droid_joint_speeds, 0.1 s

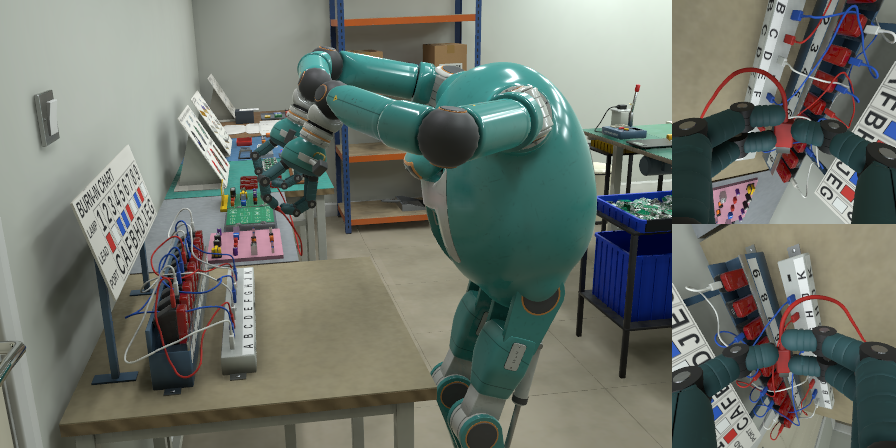R joints 109 33 -80 96 75 -83 -79, 507 35 245, 47 0 -88, -86 22 -46, 4, tips 0 -13 129, 12 6 130, -12 10 131. L joints 77 72 -54 121 68 -86 -98, 499 234 238, 50 4 -86, 83 27 49, 7, tips 0 14 129, 12 -7 131, -12 -13 130. Torso joints 481. Base. Camera 535 1513 587, -11 -95 -29, -99 13 -4

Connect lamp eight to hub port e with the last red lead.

[0.13, 0.04, -0.41, 0.47, -0.75, 0.17, -0.88, 1.00, 0.000, 0.000, 0.000, 0.000, 0.000, 0.000, 0.000, 0.000, 0.000, -0.06, 0.14, -0.27, 0.37, -0.77, 0.31, -1.08, 1.00, 0.000, 0.000, 0.000, 0.000, 0.000, 0.000, 0.000, 0.000, 0.000, 0.000, 0.000, 0.000, 0.00]
